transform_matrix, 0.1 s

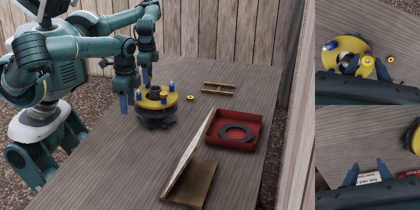R 370 -117 212, 0 0 -100, 0 100 0, 46. L 321 192 155, 0 0 -100, -8 100 0, 41. Base. Camera 861 -1167 898, -30 81 -51, 94 33 -3
right matrix: -1.000 -0.004 0.000 0.370 -0.004 1.000 -0.004 -0.117 0.000 -0.004 -1.000 0.212; gripper: 0.046
left matrix: -0.997 -0.083 0.000 0.321 -0.083 0.997 0.000 0.192 0.000 0.000 -1.000 0.155; gripper: 0.041
base: 0.000 0.000 0.000

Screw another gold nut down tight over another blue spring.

right matrix: -1.000 -0.004 0.000 0.370 -0.004 1.000 -0.004 -0.118 0.000 -0.004 -1.000 0.212
left matrix: -0.832 -0.555 0.000 0.320 -0.555 0.832 0.000 0.191 0.000 0.000 -1.000 0.155
